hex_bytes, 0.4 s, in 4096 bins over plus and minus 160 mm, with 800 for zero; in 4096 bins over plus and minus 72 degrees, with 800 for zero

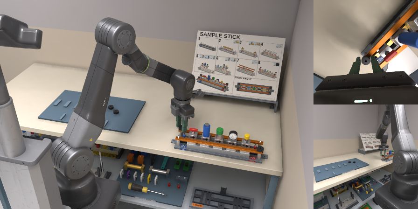R 99 868 1172, 0 100 0, 50 0 -86, 31. Base. Camera 933, -1 54 84, 100 1 0

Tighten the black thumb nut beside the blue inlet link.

8077FF8007FE8072AEB76800800800
